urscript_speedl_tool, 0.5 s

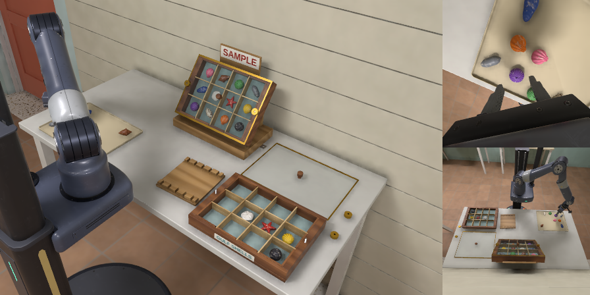R -622 970 1429, -1 100 1, 99 1 13, 56. Base. Camera 1840, 2 61 79, 100 -3 0

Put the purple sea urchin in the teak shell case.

speedl(in_tool([0.001, 0.003, 0.041, 0.00, 0.00, 0.00]), a=5)
rq_move(126)
set_base([0.000, 0.000, 0.000])
